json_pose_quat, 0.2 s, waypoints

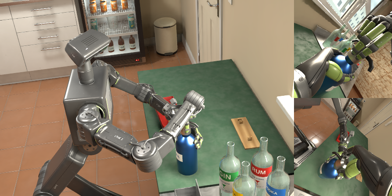R 421 -132 239, -2 0 -100, -12 99 1, 35, tips 15 21 124, 24 70 125, 6 72 125, -10 43 56, -22 41 51. L 421 -143 164, -31 -95 -11, -95 31 -3, 69, tips 28 -5 124, 24 -85 125, 5 -91 125, -12 -94 121, -27 -98 106. Base. Camera 317 -1529 1277, -3 85 -53, 100 -3 -9
{"right": {"position": [0.421, -0.132, 0.239], "rotation": [0.009, 0.061, -0.998, -0.002], "gripper": 0.035, "thumb": [0.015, 0.021, 0.124], "index": [0.024, 0.070, 0.125], "middle": [0.006, 0.072, 0.125], "ring": [-0.010, 0.043, 0.056], "little": [-0.022, 0.041, 0.051]}, "left": {"position": [0.421, -0.143, 0.164], "rotation": [0.533, 0.430, -0.610, 0.399], "gripper": 0.069, "thumb": [0.028, -0.005, 0.124], "index": [0.024, -0.085, 0.125], "middle": [0.005, -0.091, 0.125], "ring": [-0.012, -0.094, 0.121], "little": [-0.027, -0.098, 0.106]}, "base": [0.000, 0.000, 0.000]}

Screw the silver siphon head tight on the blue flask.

{"right": {"rotation": [0.009, 0.060, -0.998, -0.003], "gripper": 0.037, "thumb": [0.015, 0.019, 0.124], "index": [0.024, 0.072, 0.125], "middle": [0.006, 0.074, 0.125], "ring": [-0.010, 0.044, 0.055], "little": [-0.021, 0.041, 0.052]}, "left": {"position": [0.421, -0.142, 0.146], "rotation": [0.537, 0.443, -0.607, 0.384], "gripper": 0.054, "thumb": [0.019, -0.050, 0.115], "index": [0.021, -0.058, 0.121], "middle": [0.005, -0.077, 0.123], "ring": [-0.012, -0.088, 0.122], "little": [-0.028, -0.095, 0.107]}}
